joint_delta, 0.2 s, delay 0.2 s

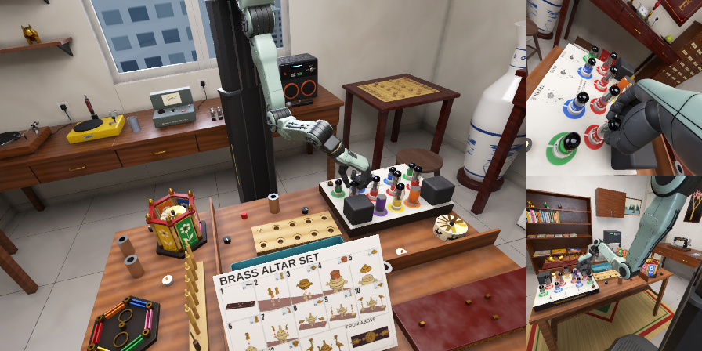R joints 12 14 94 32 -86 -55, 614 12 146, 3 0 -100, 68 74 2, 21, tips 19 37 148, 31 76 150, 8 77 149, -13 51 67. Torso joints 718. Base. Camera 1174 -711 818, -71 42 -56, 56 82 -10

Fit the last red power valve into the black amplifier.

R504498504501495499503t500499500i500502500m500502500r500500500 B500500500
